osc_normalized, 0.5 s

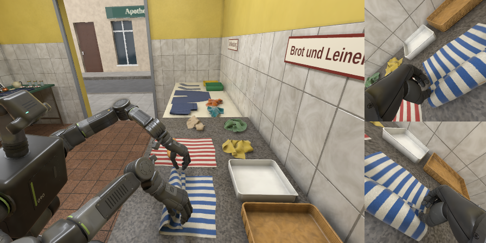R 619 -111 60, 2 0 -100, 100 -10 2, 19, tips 15 30 124, 21 64 126, 4 64 125, -13 64 122, -27 66 109. L 632 138 61, 0 0 -100, -100 9 0, 13, tips 15 -34 124, 21 -62 125, 4 -62 125, -13 -59 122, -28 -61 110. Base. Camera 635 -550 604, 2 91 -41, 100 -3 -3

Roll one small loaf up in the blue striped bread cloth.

[-0.006, 0.011, 0.112, -0.003, -0.044, 0.000, 0.61, 0.000, 0.000, 0.000, 0.000, 0.000, 0.000, 0.000, 0.000, 0.000, 0.000, 0.000, 0.000, 0.000, 0.000, 0.000, -0.012, 0.069, 0.096, -0.003, -0.004, -0.001, 0.62, 0.000, 0.000, 0.000, 0.000, 0.000, 0.000, 0.000, 0.000, 0.000, 0.000, 0.000, 0.000, 0.000, 0.000, 0.000, 0.000, 0.000, 0.000]
